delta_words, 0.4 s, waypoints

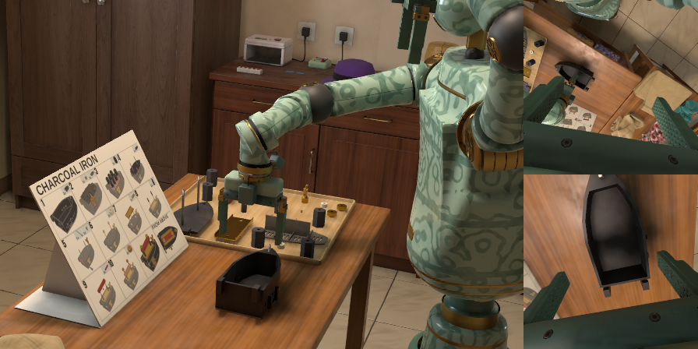R 21 707 1637, 0 100 -1, 94 0 -34, 110. L 271 282 1484, -5 100 1, 0 1 -100, 110. Base. Camera 1635, 2 33 94, 100 -6 0

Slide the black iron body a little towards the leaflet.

R right 10 down 92 near 3 tipaway 0 L right 0 B500500500
